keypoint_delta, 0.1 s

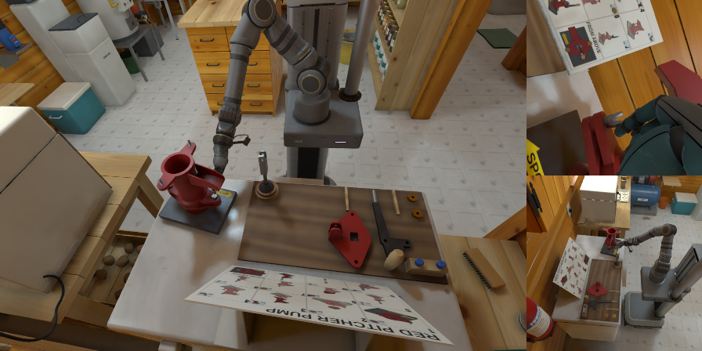R -208 628 495, -37 86 -35, 4 -37 -93, 49, tips 13 -4 105, 11 79 105, 5 36 63. Base. Camera 722, -7 78 63, 100 9 0

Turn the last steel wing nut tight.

R510501494499502504500499495t500499500i503500501m500500500 B500500500
